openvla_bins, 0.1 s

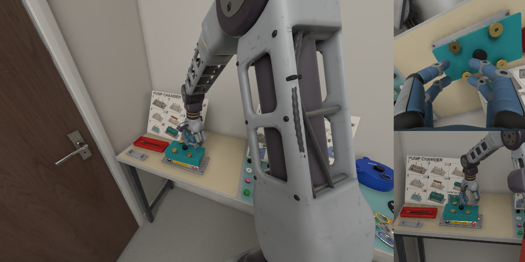R -15 62 658, 0 83 55, -74 -37 56, 33, tips 18 -24 147, 18 24 146, -18 24 147, -18 -24 146. Base. Head -18 33. Camera 541, 0 -84 -54

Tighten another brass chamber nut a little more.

126 133 125 127 135 133 66 128 128 128 128 128 128 128 128 128 128 128 128 128 128 128 128 128
